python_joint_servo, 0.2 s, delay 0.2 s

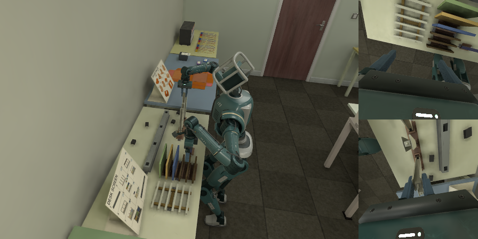R joints 110 64 -96 115 -76 97 -38, 393 -278 315, -1 0 -100, 100 0 -1, 21. L joints 108 98 -79 125 106 -116 30, 269 420 352, 0 0 -100, 0 -100 0, 110. Torso joints 374. Base. Camera 200 1485 1342, 10 -81 -58, -99 -16 5
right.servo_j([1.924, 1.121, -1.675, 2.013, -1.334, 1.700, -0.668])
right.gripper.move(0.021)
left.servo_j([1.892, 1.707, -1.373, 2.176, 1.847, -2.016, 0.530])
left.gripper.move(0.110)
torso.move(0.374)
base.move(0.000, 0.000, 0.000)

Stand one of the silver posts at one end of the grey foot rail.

right.servo_j([1.910, 1.034, -1.654, 1.665, -1.373, 1.764, -0.924])
right.gripper.move(0.001)
